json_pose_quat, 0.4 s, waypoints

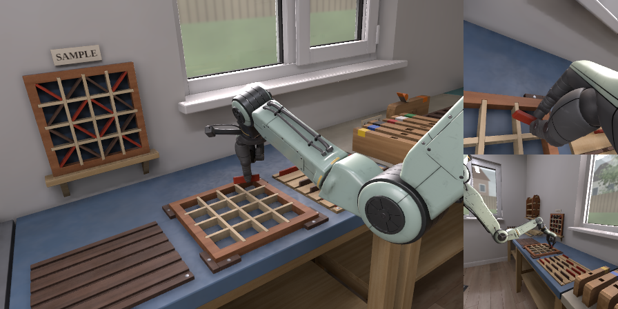R 606 -396 63, 4 -5 -100, 33 -94 6, 0, tips 19 46 148, 22 66 150, 8 54 77, -14 50 69. Base. Camera 318 378 449, 36 -86 -37, -93 -36 -9
{"arm": {"position": [0.606, -0.396, 0.063], "rotation": [0.028, 0.985, 0.167, 0.015], "gripper": 0.000, "thumb": [0.019, 0.046, 0.148], "index": [0.022, 0.066, 0.150], "middle": [0.008, 0.054, 0.077], "ring": [-0.014, 0.050, 0.069]}, "base": [0.000, 0.000, 0.000]}

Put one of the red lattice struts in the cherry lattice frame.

{"arm": {"position": [0.671, -0.329, 0.058], "rotation": [0.027, 0.998, 0.064, 0.009], "thumb": [0.021, 0.058, 0.144], "index": [0.024, 0.054, 0.146], "middle": [0.008, 0.054, 0.076], "ring": [-0.014, 0.052, 0.068]}, "base": [0.000, 0.000, 0.001]}
